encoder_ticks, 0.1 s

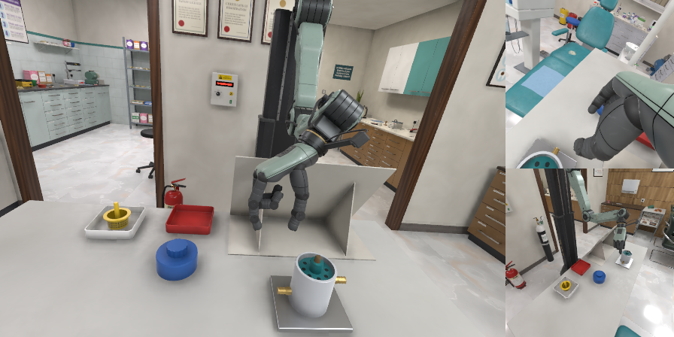R joints 4 19 91 -35 -90 81, 664 -149 183, 25 2 -97, 8 -100 0, 33, tips 19 20 149, 20 92 150, 8 52 90, -13 48 80. Torso joints 837. Base. Camera 1063 -243 445, -93 9 -35, 5 99 10
2088,2261,3088,1652,1022,2964,33,19,20,149,20,92,150,8,52,90,-13,48,80,837,0,0,2048

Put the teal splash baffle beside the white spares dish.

2047,2291,3032,1616,970,3090,33,20,20,149,19,93,150,8,52,90,-13,48,80,837,0,0,2048
